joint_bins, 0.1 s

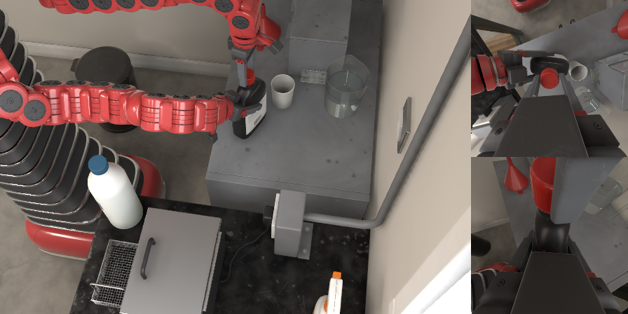R joints 35 10 -30 18 -5 -32 -70, 682 19 120, 33 67 -67, 89 -45 0, 56. L joints -47 34 22 2 -8 -35 168, 683 21 233, 0 0 -100, 25 97 0, 39. Torso joints 815. Camera 855 -813 1351, -13 47 -88, 98 18 -5

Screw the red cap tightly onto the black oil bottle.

128 128 128 128 128 128 128 160 128 128 128 128 128 128 128 105 128
